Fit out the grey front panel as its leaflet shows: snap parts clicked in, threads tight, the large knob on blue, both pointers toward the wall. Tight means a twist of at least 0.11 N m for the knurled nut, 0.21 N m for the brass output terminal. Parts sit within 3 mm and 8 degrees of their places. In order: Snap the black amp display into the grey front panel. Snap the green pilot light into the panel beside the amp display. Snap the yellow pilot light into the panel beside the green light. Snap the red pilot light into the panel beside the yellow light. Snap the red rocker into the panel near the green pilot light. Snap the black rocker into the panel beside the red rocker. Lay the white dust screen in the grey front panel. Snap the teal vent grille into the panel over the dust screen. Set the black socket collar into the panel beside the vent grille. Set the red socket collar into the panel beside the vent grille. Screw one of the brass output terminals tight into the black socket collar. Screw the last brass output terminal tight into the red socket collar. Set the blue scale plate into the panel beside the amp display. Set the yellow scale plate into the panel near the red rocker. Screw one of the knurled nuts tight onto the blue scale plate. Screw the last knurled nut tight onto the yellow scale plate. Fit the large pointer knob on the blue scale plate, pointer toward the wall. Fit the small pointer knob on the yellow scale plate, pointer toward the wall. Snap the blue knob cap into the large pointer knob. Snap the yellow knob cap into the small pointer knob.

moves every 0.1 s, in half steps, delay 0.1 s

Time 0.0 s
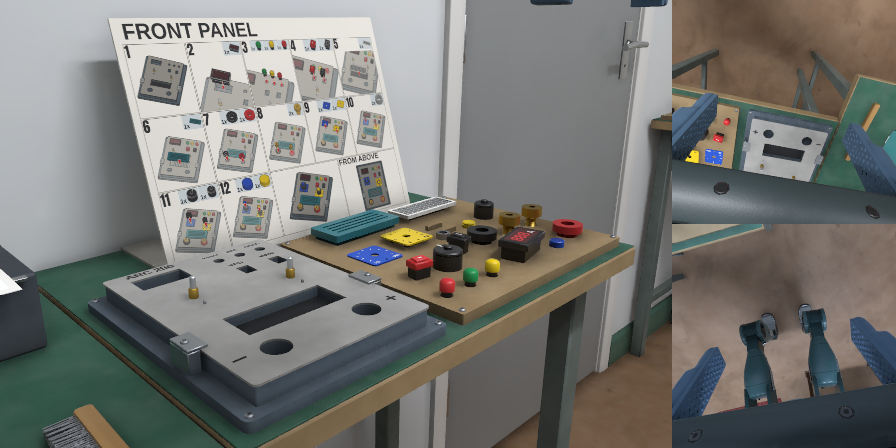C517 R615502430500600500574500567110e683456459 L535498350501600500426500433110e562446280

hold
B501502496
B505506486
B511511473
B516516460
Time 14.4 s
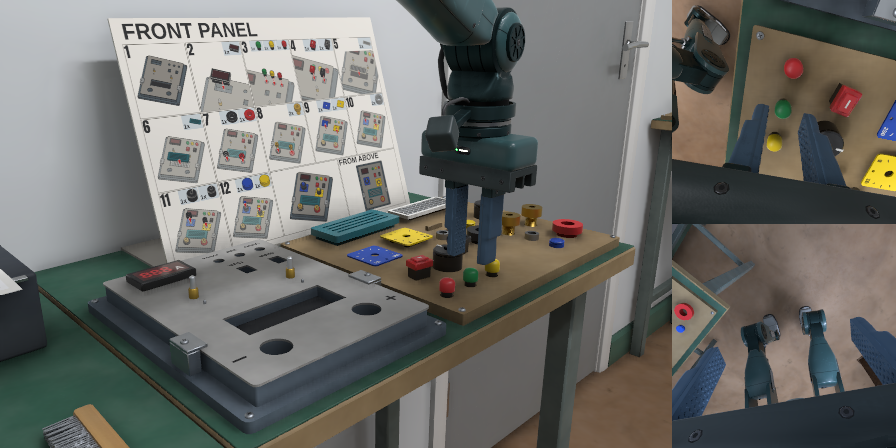C517 R628502460500600500599500514110e701456447 L531560409500600499433501574028e492471355

hold
L500512498
L500524498
L500524500
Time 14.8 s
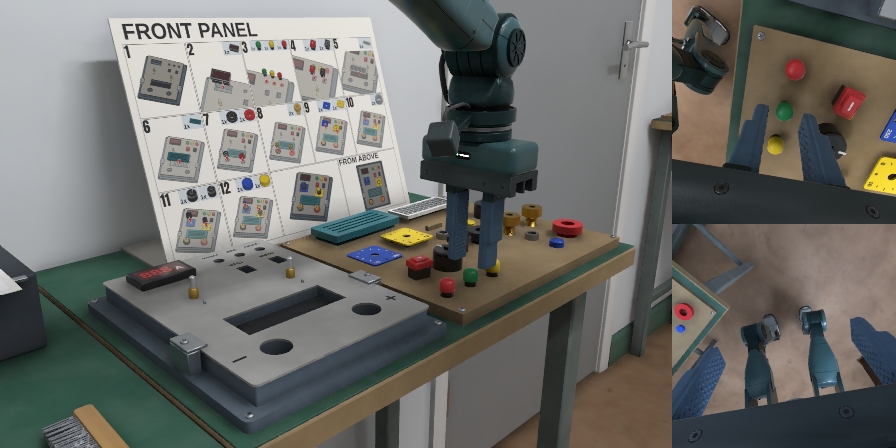C517 R628502460500600500599500514110e701456447 L531562409500600499433501574028e492473355

L500520500
L500512500
L500506500
hold
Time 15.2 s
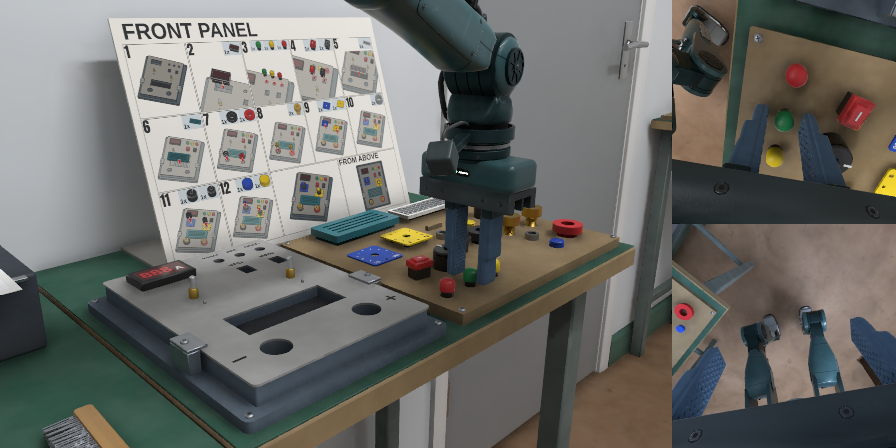C517 R628502460500600500599500514110e701456447 L531565409500600499433501574028e491477355

hold
L500500500500500500472
hold
hold
hold
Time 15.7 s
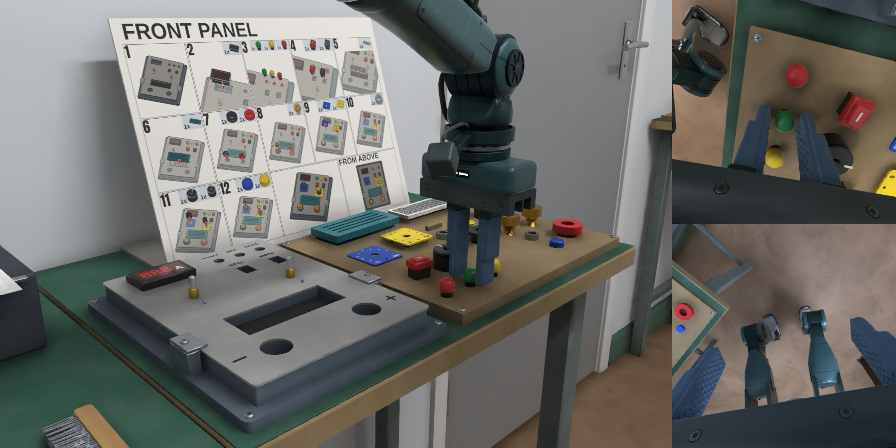C517 R628502460500600500599500514110e701456447 L531565409500600499433501574016e491477355

hold
hold
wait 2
L496478500
L486456501
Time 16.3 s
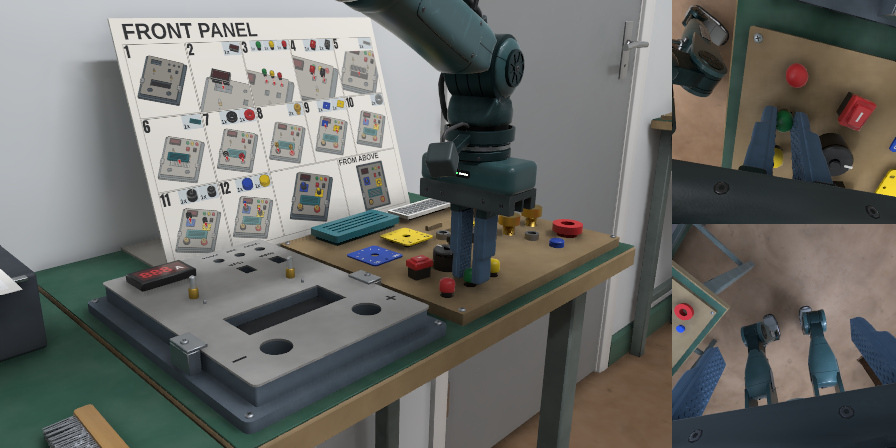C517 R628502460500600500599500514110e701456447 L531565409500600499433501574014e491474355

L460450505
L431454509
L411466511
L401476512
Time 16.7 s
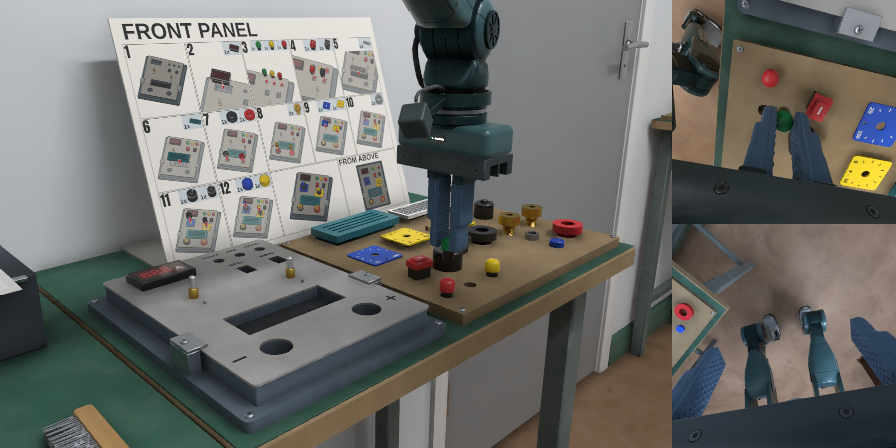C517 R628502460500600500599500514110e701456447 L520555410500600499433501574014e496457352

L397486512
L399492512
L397498512
L397502512
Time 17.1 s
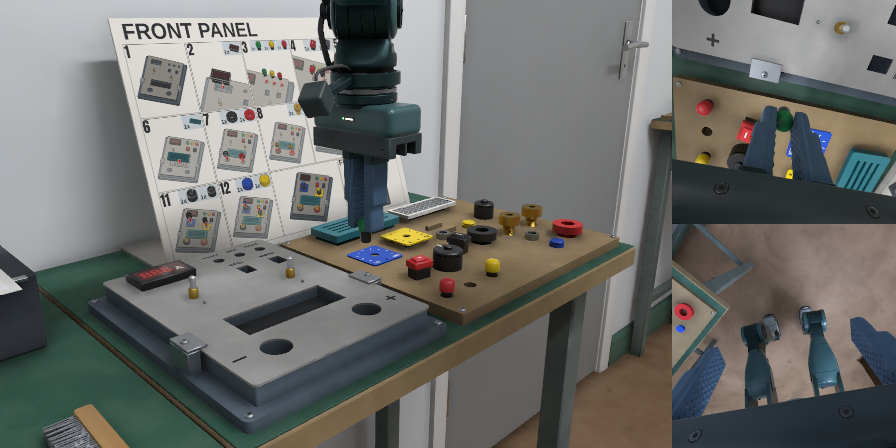C517 R628502460500600500599500514110e701456447 L498552413501600499433501574014e496457350

L399506512e488528507
L401508512
L403512511
L413516511
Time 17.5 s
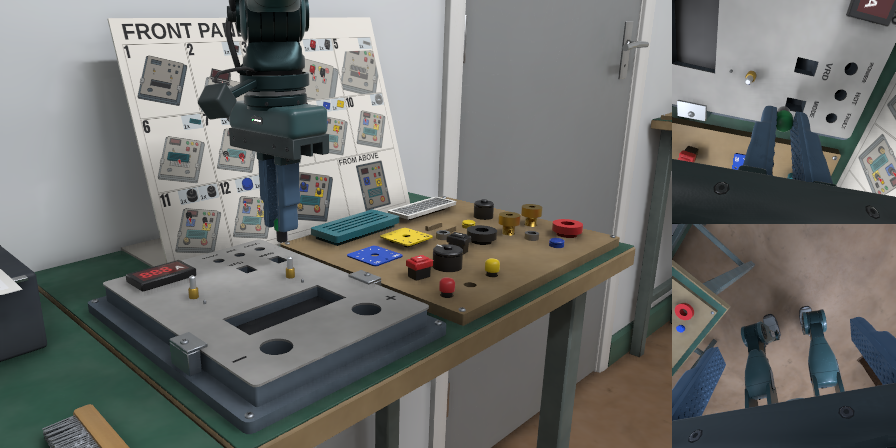C517 R628502460500600500599500514110e701456447 L475554416501600499433501574014e493466352

L434520507
L458520505
L482512503
L496504500
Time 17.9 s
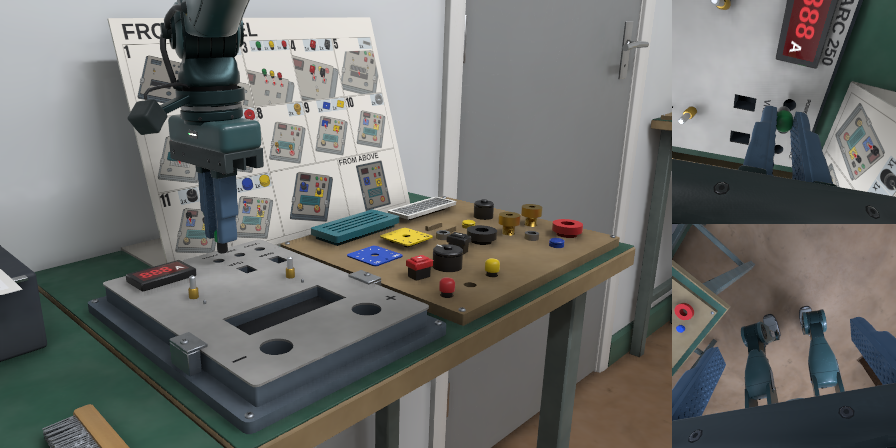C517 R628502460500600500599500514110e701456447 L463558417501600499433501574014e491477353

hold
hold
L500506502
L500510502
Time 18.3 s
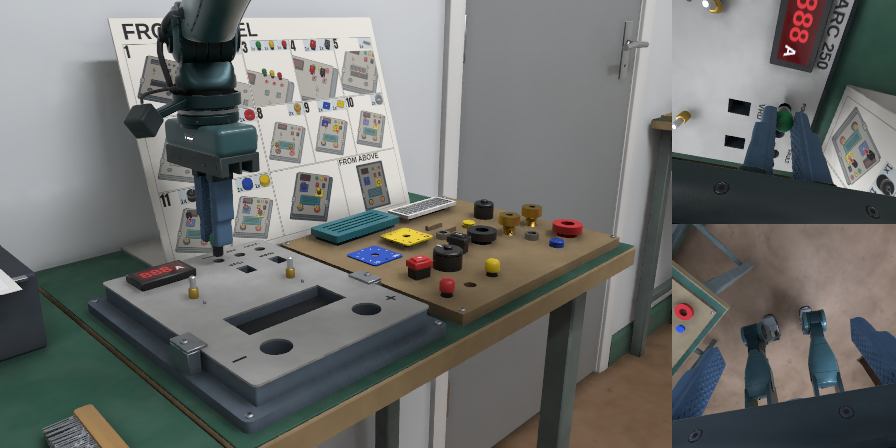C517 R628502460500600500599500514110e701456447 L462558417500600499433501574014e491477353

L500516500
L498516500
L500512500
hold
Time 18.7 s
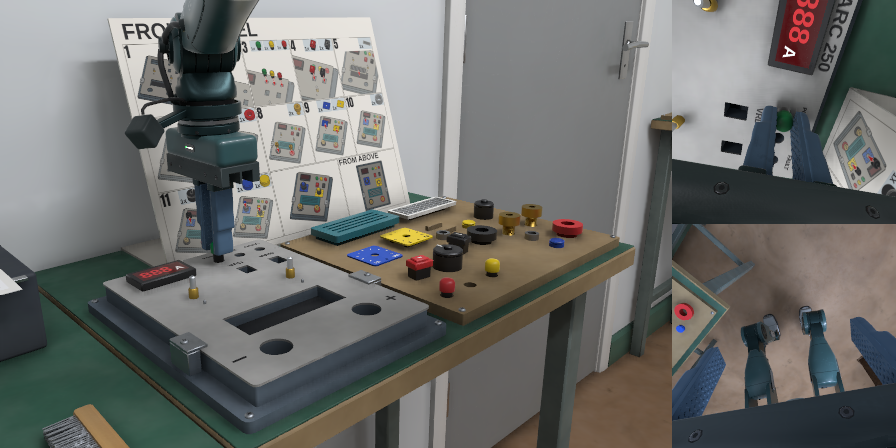C517 R628502460500600500599500514110e701456447 L462561417500600499433501574014e491480353

hold
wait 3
L500498500
hold
hold
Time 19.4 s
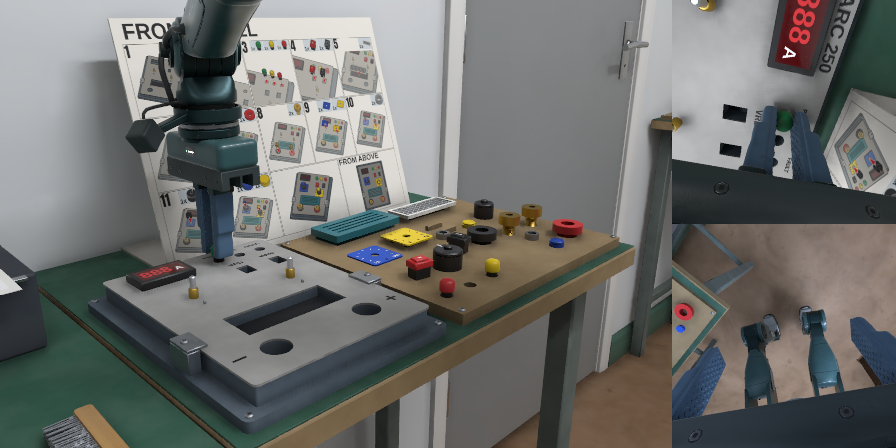C517 R628502460500600500599500514110e701456447 L462561417500600499433501574014e491480353

hold
L500506500
L500512500
L500516500
L500516500
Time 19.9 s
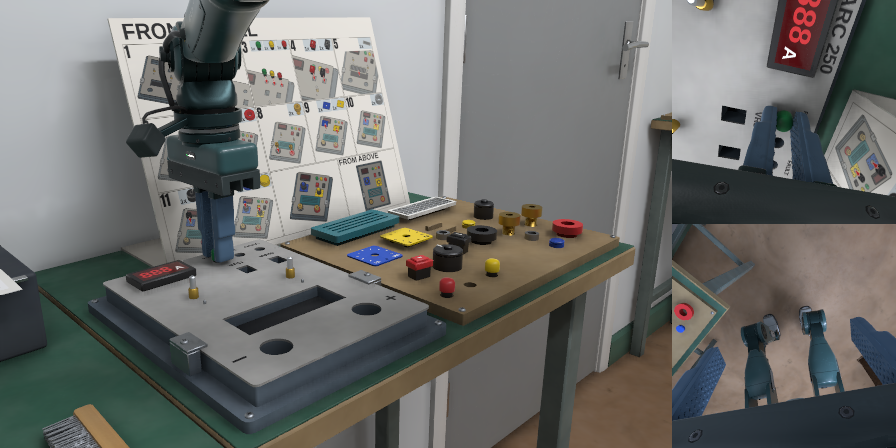C517 R628502460500600500599500514110e701456447 L462563417500600499433501574014e491481353

L500518500
L500524500
hold
hold
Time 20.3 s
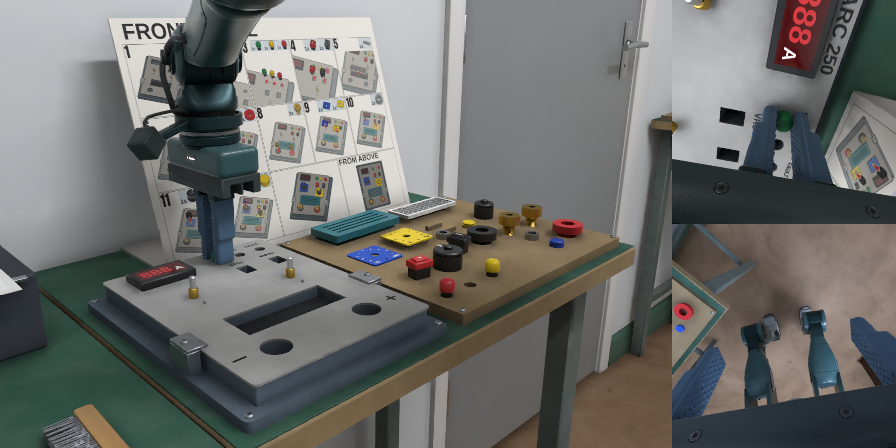C517 R629502460500600500599500514110e701456447 L462563417500600499433501574014e491483353

L500512500
L500504500
L500498500
L500492500
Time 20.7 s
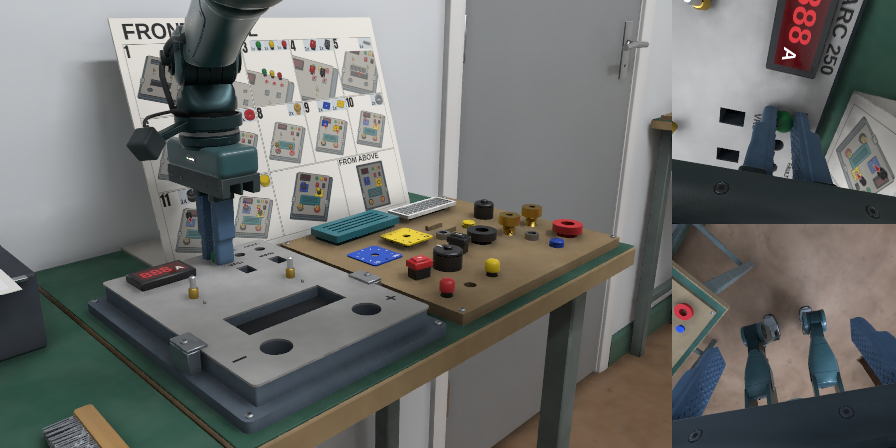C517 R628503460500600500599500514110e701456447 L462563417500600499433501574014e491482353

hold
hold
hold
L500492500500500500510
hold
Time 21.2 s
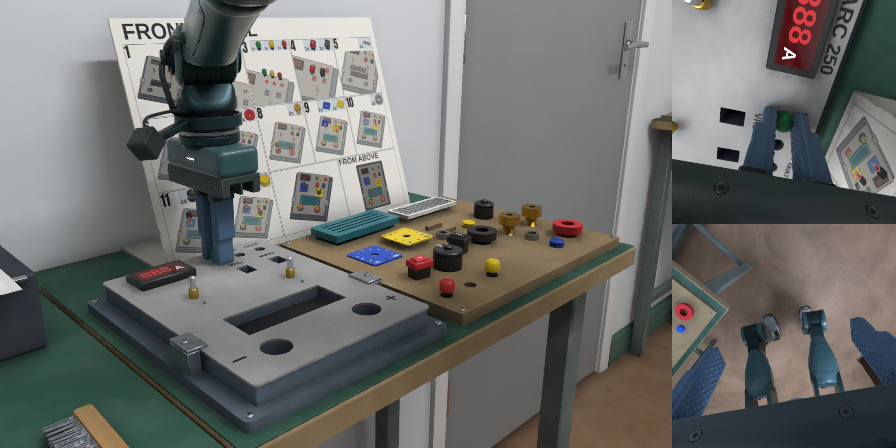C517 R628502460501600500599500514110e701456447 L462563417500600499433501574017e491481353

hold
hold
hold
hold
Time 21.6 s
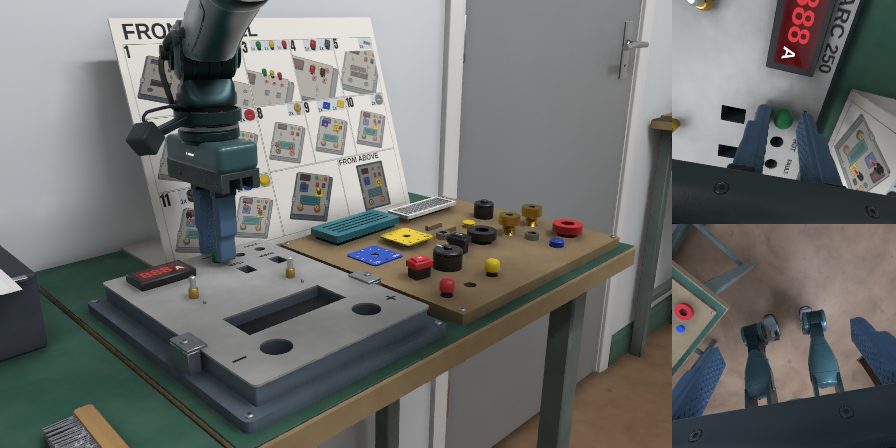C517 R628502460500600500599500514110e701456447 L462562417500600499433501574024e491481353

hold
L504480500500500500504
L512460499
L538450499
L566456499
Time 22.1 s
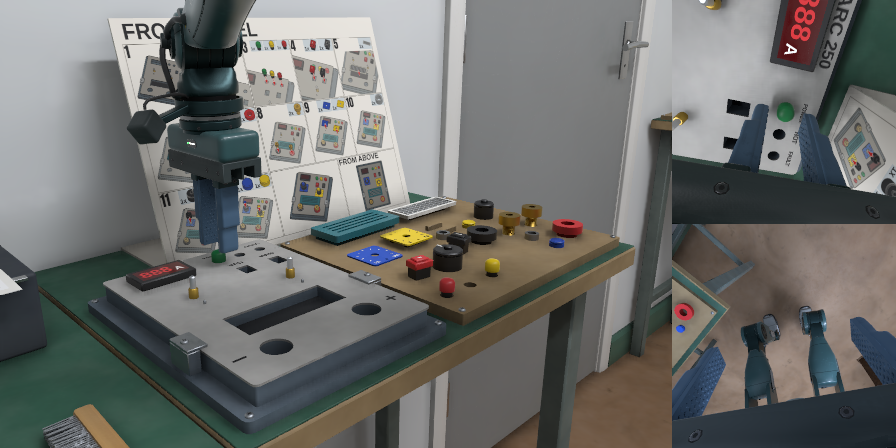C517 R628502460500600500599500514110e701456447 L465557417500600499433501574028e492472353

L586470497
L596482499e516444493
L598490499
L600496498
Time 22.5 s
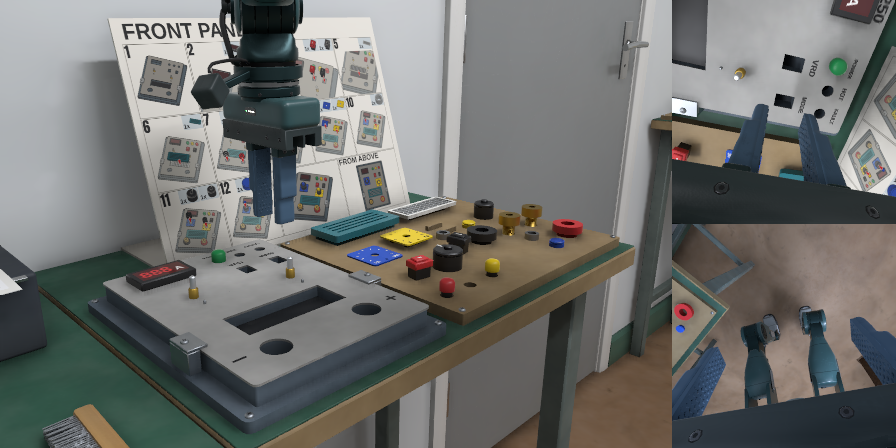C517 R628502460500600500599500514110e701456447 L484550417500600499433500574028e495460351

L600502498
L600506498
L598510499
L598512501e491516517
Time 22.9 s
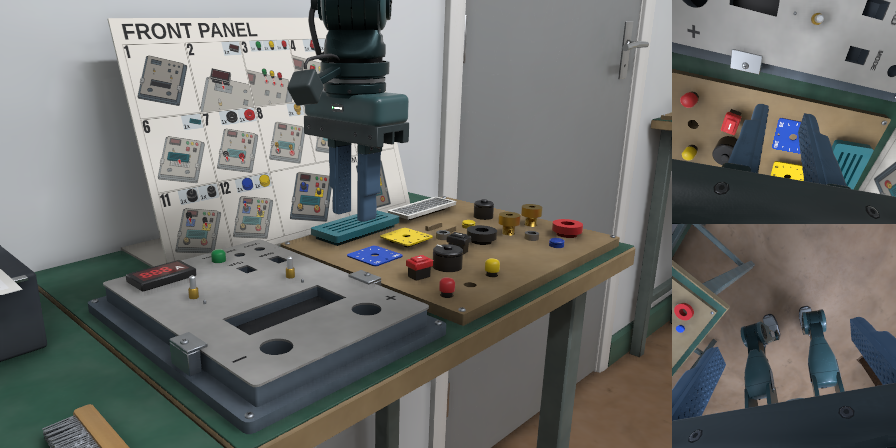C517 R628502460501600500599500514110e701456447 L506551416500600499433500574028e495459352

L600516498e488532523
L598518499
L578518500e484562525
L562520499e495518542
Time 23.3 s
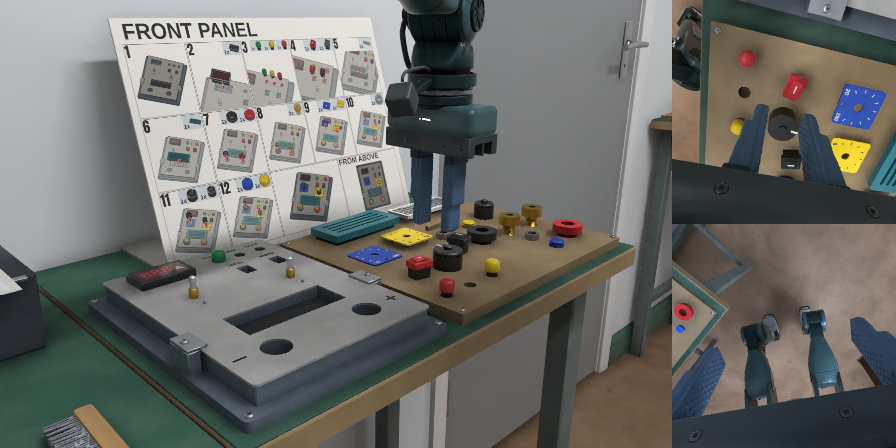C517 R628502460500600500599500514110e701456447 L527554416500600499433500574028e492469358

L554522500e507472560
L544522501e511468559
L530522502
L516514501
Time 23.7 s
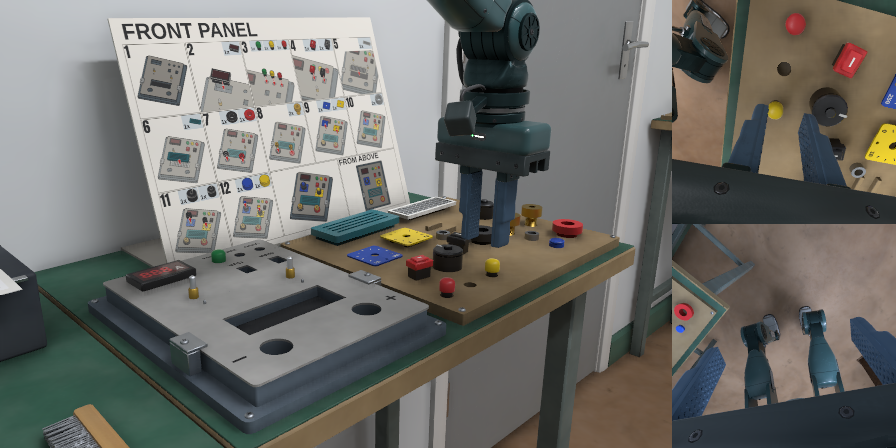C517 R629503460500600500599500514110e701456447 L537559416500600499433500574028e494464370

hold
hold
hold
L498512498
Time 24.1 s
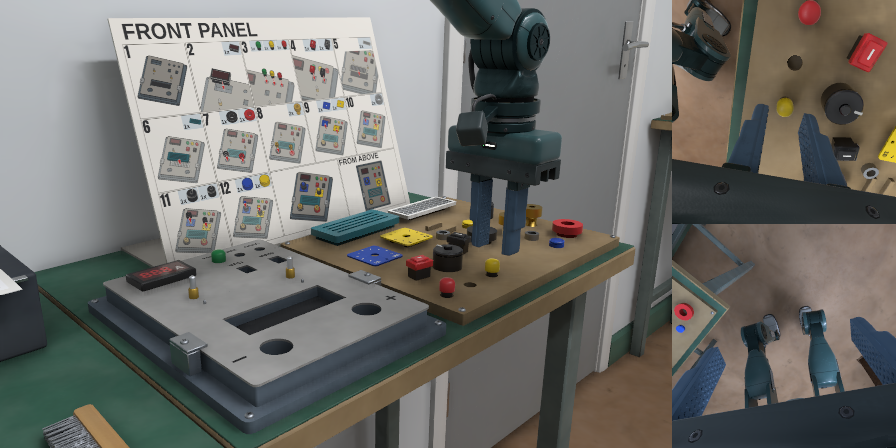C517 R628502460500600500599500514110e701456447 L539560416500600499433501574028e494464371

L496522498
L498524498
L500520500
L500512502
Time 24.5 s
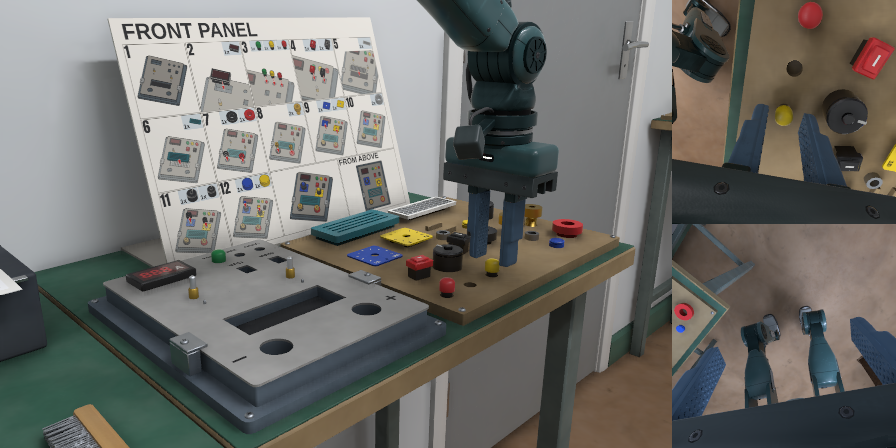C517 R628502460500600500599500514110e701456447 L538564415500600499433501574028e494465374

L498506502
hold
hold
L500500500500500500472
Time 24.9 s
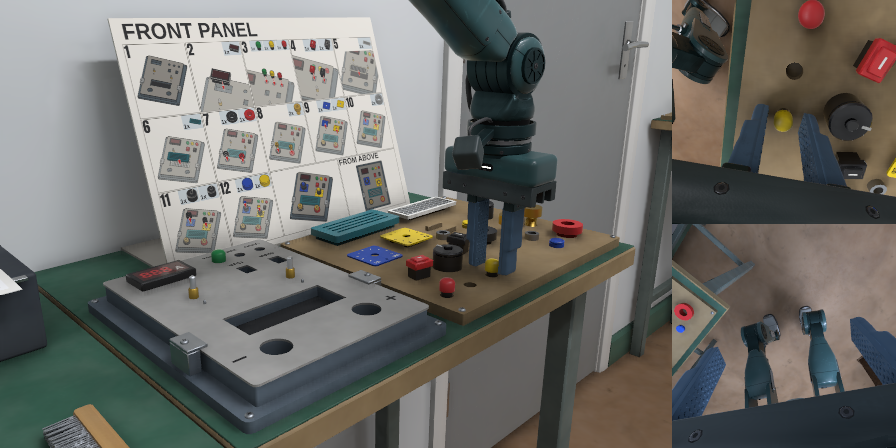C517 R628502460500600500599500514110e701456447 L538565416500600499433501574028e494465375

hold
hold
hold
hold
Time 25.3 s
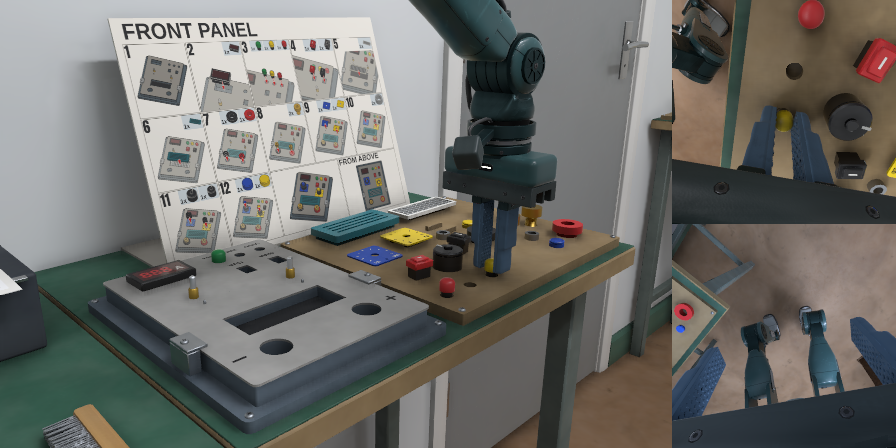C517 R628502460500600500599500514110e701456447 L538565416500600499433501574014e494465375

hold
L498474500
L490450501
L470450500500498500500e486528427
L456460501e486536425
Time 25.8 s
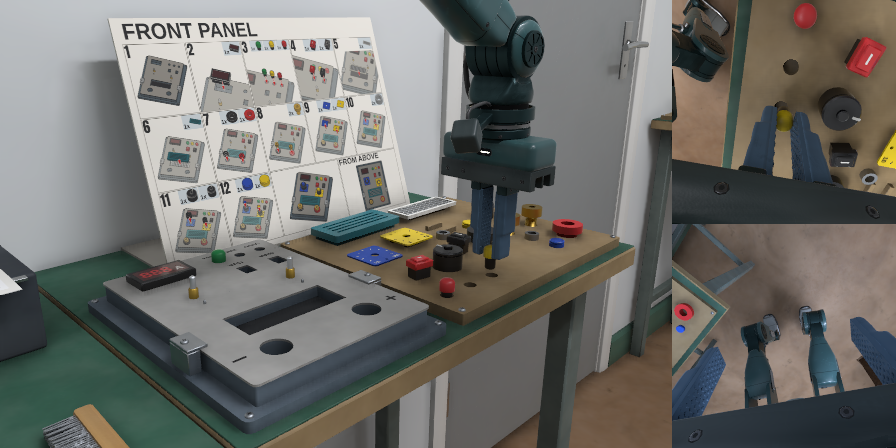C517 R628502460500600500599500514110e701456447 L536558416500600500433500574014e493467365

L448466502e500498450
L430470505e509456463
L408474507e516446469
L394484508e514458477
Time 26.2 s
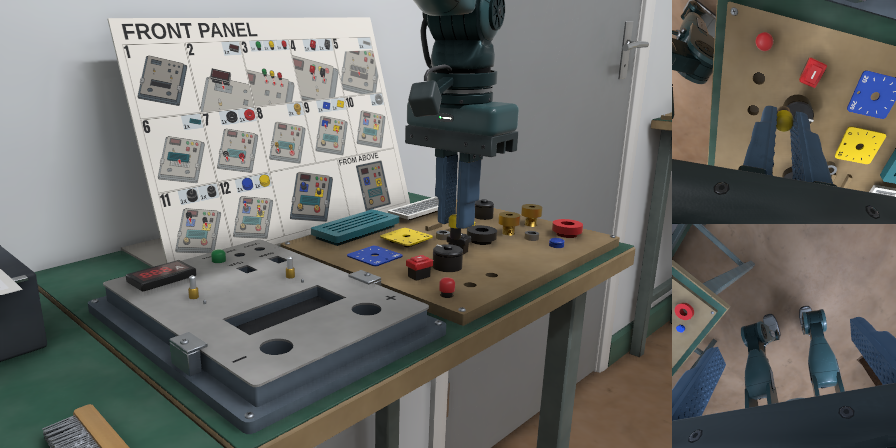C517 R629502460500600500599500514110e701456447 L523551417501600500432501574014e494462355

L392492508
L392498508
L392504508
L394510508
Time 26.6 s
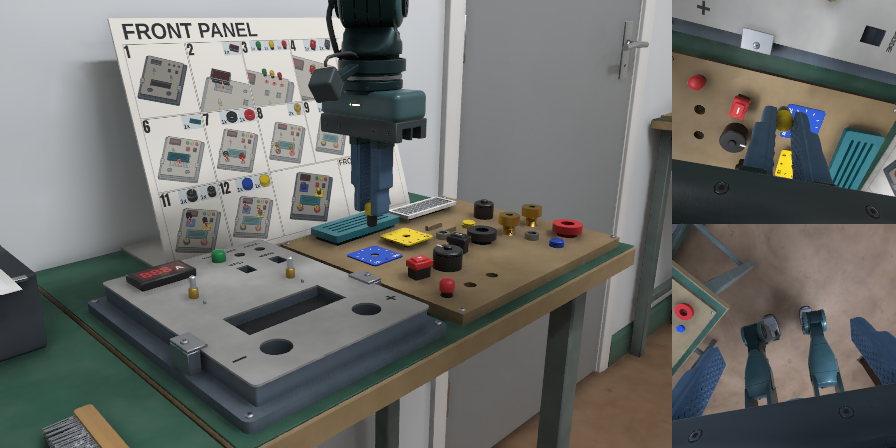C517 R628502460500600500599500514110e701456447 L499550419501600499432501574014e495461353

L394514510
L398518510
L404522509
L426524508
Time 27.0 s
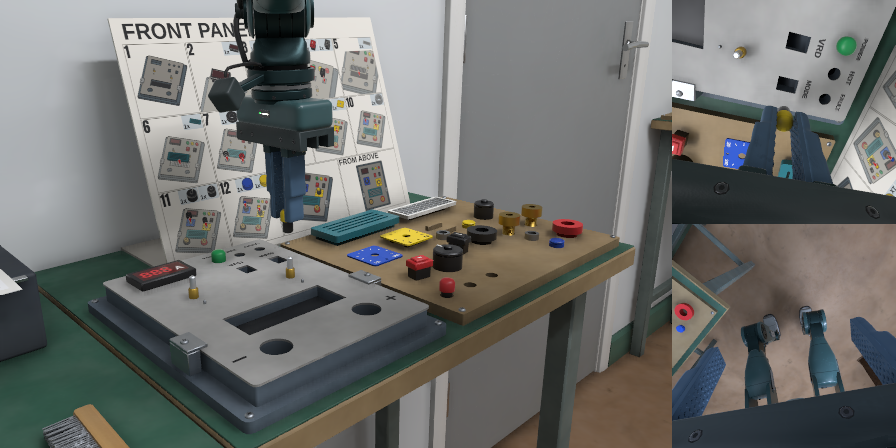C517 R628502460500600500599500514110e701456447 L476553421501600499432501574014e492473354

L454524503
L476516502
hold
hold
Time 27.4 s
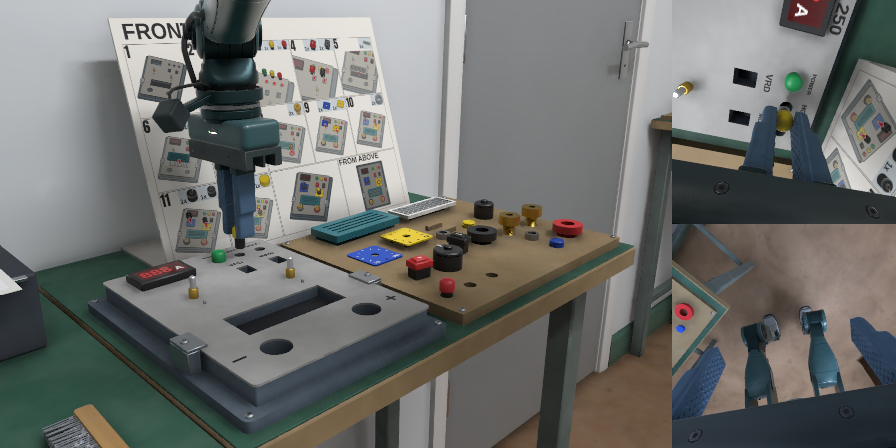C517 R628502460500600500599500514110e701456447 L467557422501600499432501574014e491482354

hold
L502506502
L502512502
L500516500
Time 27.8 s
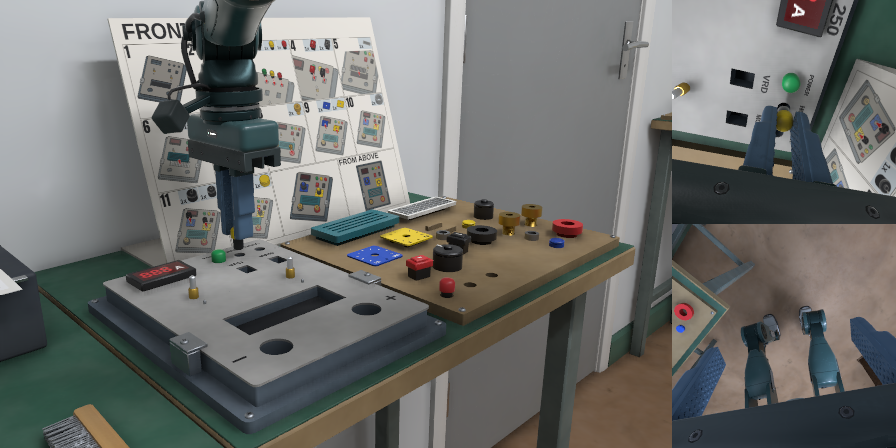C517 R628502460500600500599500514110e701456447 L468558422500600499432501574014e491483354

L500518500
L500512500
hold
hold
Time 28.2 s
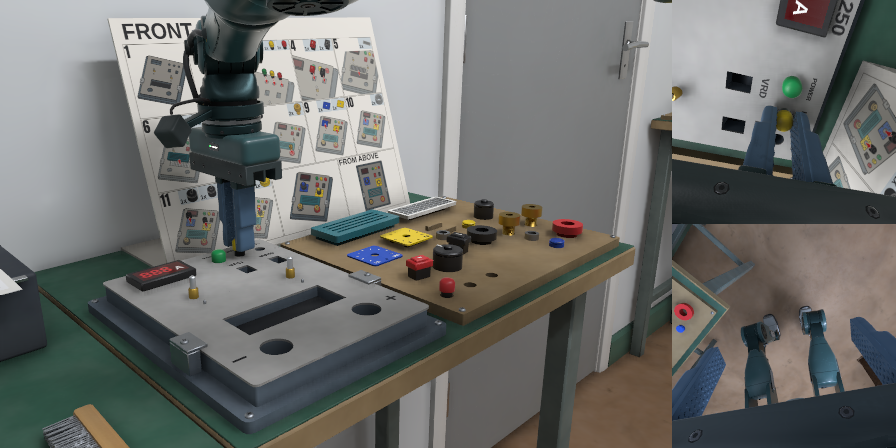C517 R628502460500600500599500514110e701456447 L468561422500600499432501574014e491486354

hold
L500506500
L500512502
L500514502
L500514500
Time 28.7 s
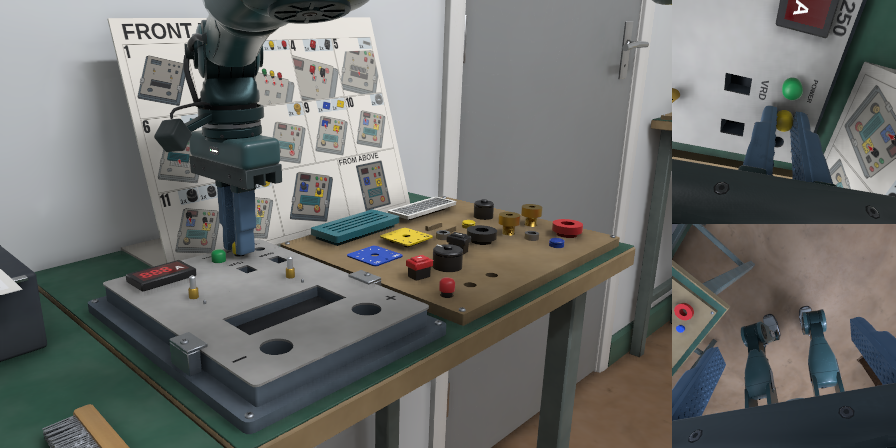C517 R628502460500600500599500514110e701456447 L468563422500600499432501574014e491489354

L500520498
L500524498
L500524498
L500522500
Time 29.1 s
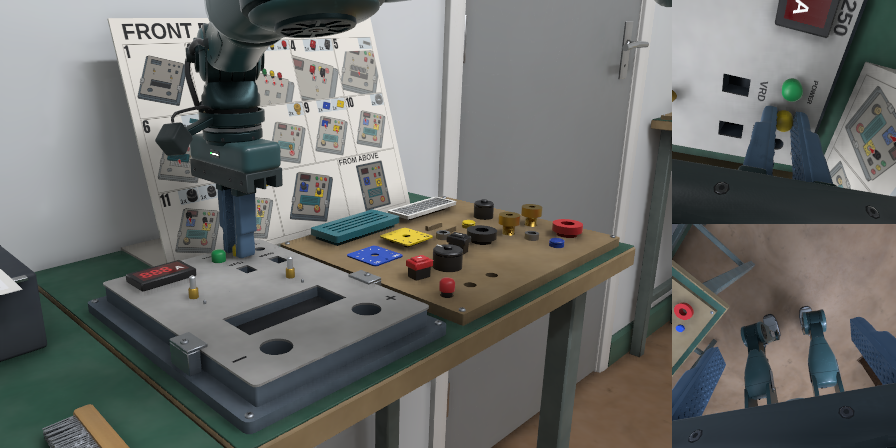C517 R629502460500600500599500514110e701456447 L468563422500600499432500574014e491490354

L500514500
L500506500
L500500500
L500494500
